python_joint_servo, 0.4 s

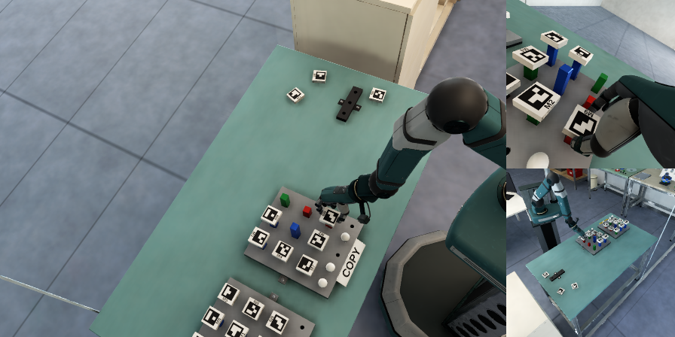R joints -36 39 133 -32 25, 412 293 85, -8 26 -96, 96 28 -1, 26, tips 15 18 124, 15 75 126, 7 45 63. Torso joints 755. Base. Camera 101 644 1322, 42 -22 -88, -68 -72 -15
arm.servo_j([-0.632, 0.680, 2.326, -0.552, 0.437])
arm.gripper.move(0.026)
arm.move_thumb(0.015, 0.018, 0.124)
arm.move_index(0.015, 0.075, 0.126)
arm.move_middle(0.007, 0.045, 0.063)
torso.move(0.755)
base.move(0.000, 0.000, 0.000)

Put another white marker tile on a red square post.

arm.servo_j([-0.635, 0.727, 2.319, -0.601, 0.447])
arm.gripper.move(0.011)
arm.move_thumb(0.016, 0.028, 0.123)
arm.move_index(0.016, 0.065, 0.124)
arm.move_middle(0.006, 0.045, 0.063)
